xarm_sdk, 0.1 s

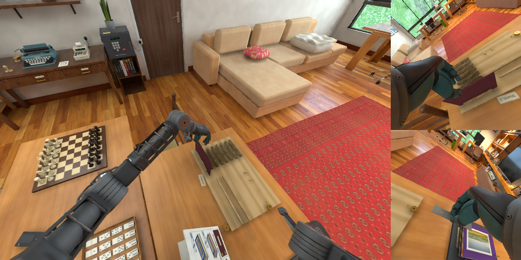R 442 -299 163, 2 -1 -100, 59 -81 2, 4, tips 15 37 125, 23 52 124, 7 59 127, -10 42 58. L 674 163 195, -2 -1 -100, -72 70 1, 20, tips 15 -30 124, 24 -65 126, 6 -64 125, -10 -41 66. Base. Camera 233 28 816, 62 24 -75, 36 -93 0
right.set_servo_cartesian([441.8, -299.3, 163.4, 179.1, -0.5, 36.2])
right.set_gripper_position(32)
right.move_thumb(15.3, 36.8, 124.9)
right.move_index(23.4, 52.0, 124.0)
right.move_middle(6.9, 58.8, 127.0)
right.move_ring(-9.9, 41.6, 58.5)
left.set_servo_cartesian([674.3, 162.9, 194.9, 179.7, -0.9, -134.1])
left.set_gripper_position(174)
left.move_thumb(14.9, -29.6, 123.9)
left.move_index(24.0, -64.6, 125.5)
left.move_middle(6.3, -63.9, 125.3)
left.move_ring(-9.8, -40.5, 65.7)
base.move(0.0, 0.0, 0.0)

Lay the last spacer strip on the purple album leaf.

right.set_servo_cartesian([416.0, -324.2, 166.8, 179.1, -0.5, 26.3])
right.set_gripper_position(0)
right.move_thumb(15.9, 44.7, 122.2)
right.move_index(23.4, 51.8, 123.9)
right.move_middle(6.3, 52.6, 124.0)
right.move_ring(-9.9, 41.2, 58.7)
left.set_servo_cartesian([674.2, 162.8, 194.8, 179.6, -1.0, -134.0])
left.set_gripper_position(176)
left.move_thumb(14.9, -29.7, 123.9)
left.move_index(24.0, -65.2, 125.8)
left.move_middle(6.2, -64.7, 124.5)
left.move_ring(-9.7, -40.5, 65.8)
base.move(0.1, 0.0, 0.0)
